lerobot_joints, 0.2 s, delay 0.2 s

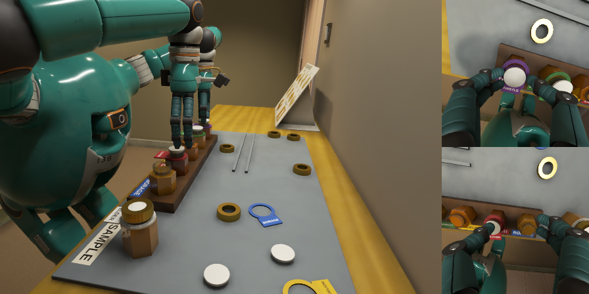R joints 127 67 -71 111 -68 98 -32, 441 -132 151, -1 0 -100, 29 -96 0, 68, tips 0 -43 146, 12 42 147, -12 42 147. L joints 134 82 -84 132 -66 86 7, 368 180 109, 0 1 -100, 33 -95 -1, 36, tips 0 27 146, 12 -26 147, -12 -26 147. Torso joints 376. Base. Camera 664 -628 330, -26 90 -36, 96 29 2
{"right_j1.pos": 127.0, "right_j2.pos": 66.9, "right_j3.pos": -70.8, "right_j4.pos": 111.3, "right_j5.pos": -67.7, "right_j6.pos": 98.0, "right_j7.pos": -31.7, "right_grip.pos": 54, "right_thumb_x.pos": 0.0, "right_thumb_y.pos": -42.8, "right_thumb_z.pos": 145.5, "right_index_x.pos": 11.5, "right_index_y.pos": 42.1, "right_index_z.pos": 146.7, "right_middle_x.pos": -11.5, "right_middle_y.pos": 42.2, "right_middle_z.pos": 146.7, "left_j1.pos": 133.7, "left_j2.pos": 81.7, "left_j3.pos": -83.9, "left_j4.pos": 132.3, "left_j5.pos": -66.0, "left_j6.pos": 86.2, "left_j7.pos": 7.2, "left_grip.pos": 28, "left_thumb_x.pos": 0.0, "left_thumb_y.pos": 27.0, "left_thumb_z.pos": 145.8, "left_index_x.pos": 11.5, "left_index_y.pos": -25.9, "left_index_z.pos": 146.6, "left_middle_x.pos": -11.5, "left_middle_y.pos": -26.1, "left_middle_z.pos": 147.1, "t1.pos": 376.4, "forward.pos": 0.0, "left.pos": 0.0, "turn_left.pos": 0.0}

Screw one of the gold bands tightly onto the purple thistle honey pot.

{"right_j1.pos": 127.0, "right_j2.pos": 66.9, "right_j3.pos": -70.7, "right_j4.pos": 111.2, "right_j5.pos": -67.7, "right_j6.pos": 98.1, "right_j7.pos": -31.7, "right_grip.pos": 54, "right_thumb_x.pos": 0.0, "right_thumb_y.pos": -43.0, "right_thumb_z.pos": 145.5, "right_index_x.pos": 11.5, "right_index_y.pos": 42.5, "right_index_z.pos": 146.7, "right_middle_x.pos": -11.5, "right_middle_y.pos": 41.8, "right_middle_z.pos": 146.7, "left_j1.pos": 135.8, "left_j2.pos": 84.8, "left_j3.pos": -86.8, "left_j4.pos": 122.2, "left_j5.pos": -65.3, "left_j6.pos": 90.3, "left_j7.pos": 13.2, "left_grip.pos": 54, "left_thumb_x.pos": 0.0, "left_thumb_y.pos": 43.2, "left_thumb_z.pos": 145.8, "left_index_x.pos": 11.5, "left_index_y.pos": -41.8, "left_index_z.pos": 146.7, "left_middle_x.pos": -11.5, "left_middle_y.pos": -42.1, "left_middle_z.pos": 147.1, "t1.pos": 375.9, "forward.pos": 0.0, "left.pos": 0.0, "turn_left.pos": 0.0}
